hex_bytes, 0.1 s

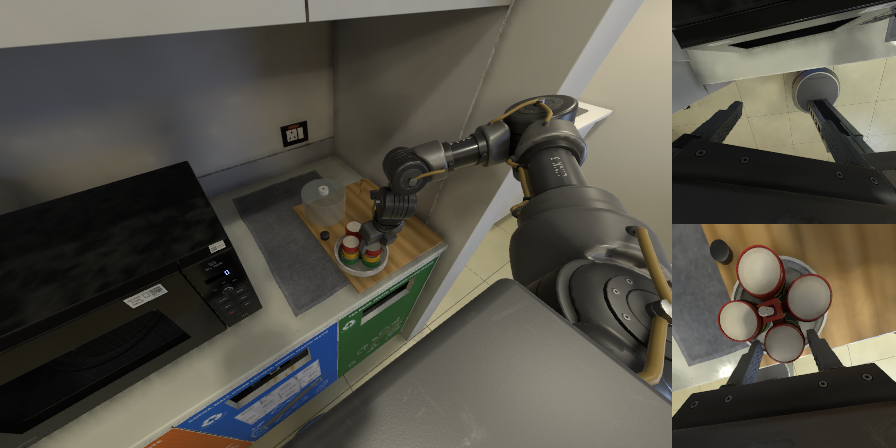R 109 558 455, -11 97 21, 88 0 47, 62. L -439 265 0, 0 100 0, 98 0 21, 110. Base. Head -32 46. Camera 1585, 0 72 69, 100 0 0

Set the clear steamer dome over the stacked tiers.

80F7FF7C0800800800873800800800800800800000800800800800800
